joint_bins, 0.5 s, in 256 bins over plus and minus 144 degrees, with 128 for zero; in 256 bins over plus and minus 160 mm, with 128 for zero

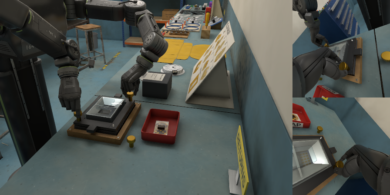R joints 115 23 -135 129 66 -81 154, 422 -150 77, 1 1 -100, 69 -73 0, 11, tips 15 24 104, 12 56 105, 6 38 52, -8 36 47, -18 35 43. L joints 88 26 -102 76 129 -70 -87, 500 47 76, 1 -1 -100, 58 81 0, 10, tips 12 -25 104, 12 -57 106, 5 -38 53, -9 -35 47, -18 -35 43. Torso joints 661. Base. Camera 929 -600 473, -43 77 -47, 87 49 -1

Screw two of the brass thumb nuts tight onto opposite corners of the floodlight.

132 131 122 133 116 136 117 40 129 117 131 126 141 132 128 128 128 128 128 128 128 128 128 130 133 125 137 124 142 147 41 127 137 130 125 111 133 128 128 128 128 128 128 128 128 128 127 128 128 128
